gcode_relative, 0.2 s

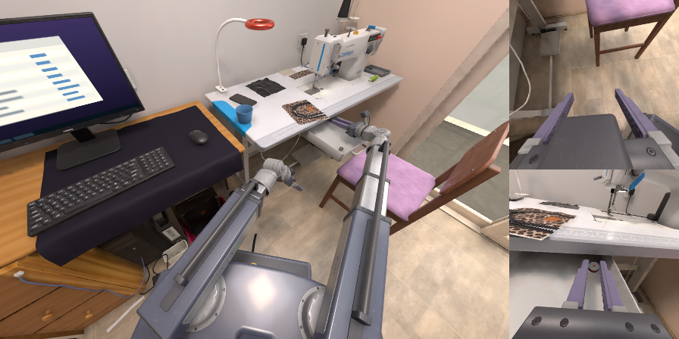R 871 -281 714, 79 56 -25, 59 -81 6, 20. L 532 -90 580, 39 -43 -81, -74 -67 0, 80. Camera 37 12 1230, 64 11 -76, 17 -99 0

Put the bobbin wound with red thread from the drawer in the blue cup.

T1 G91 G1 X-8.0 Y-6.0 Z6.8 A1.0 B-1.3 C-0.1 S16.0
